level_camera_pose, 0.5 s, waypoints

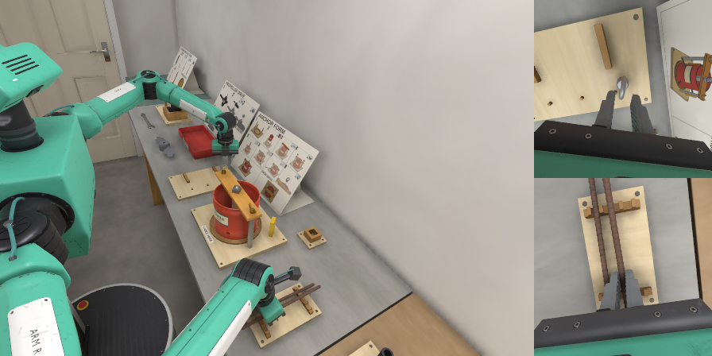R 74 716 395, 29 94 17, 51 0 -86, 9. L -129 684 1031, 0 100 0, 99 0 15, 23. Base. Camera 768, 5 58 81, 100 -8 0
R519679349529594517551500414009 L468671508500600500599500515023 B500500500

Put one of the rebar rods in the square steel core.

R480675363515594531590500455000
